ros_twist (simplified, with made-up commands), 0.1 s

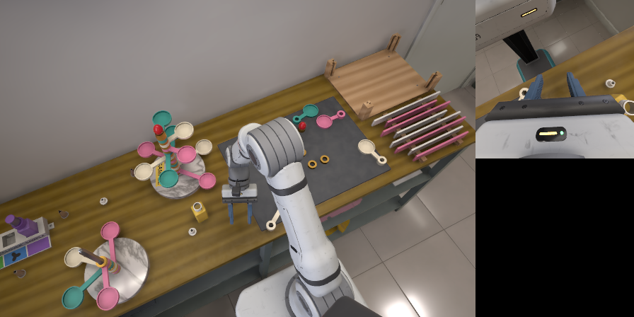R 373 87 134, -60 28 -75, 41 91 1, 48. Base. Camera 33 199 1193, 46 -17 -87, -42 -91 -5

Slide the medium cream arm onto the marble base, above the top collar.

twist: {linear: {x: -0.061, y: -0.201, z: -0.087}, angular: {x: 0.06, y: 0.11, z: 0.08}}
gripper: {position: 0.048}
cmd_vel: {linear: {x: 0.000, y: 0.000}, angular: {z: 0.00}}
